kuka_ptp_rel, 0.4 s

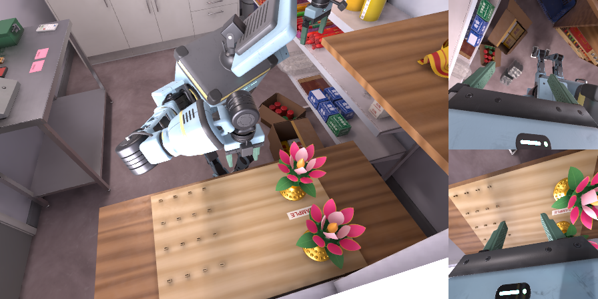R joints 149 49 -88 104 -63 109 -94, 436 -247 277, 0 -1 -100, 43 90 -1, 70. L joints 64 129 11 124 148 -107 34, 213 362 341, 0 0 -100, 0 -100 0, 110. Torso joints 393. Base. Camera 737 -523 890, -49 34 -81, 65 76 -7

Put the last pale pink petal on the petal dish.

END
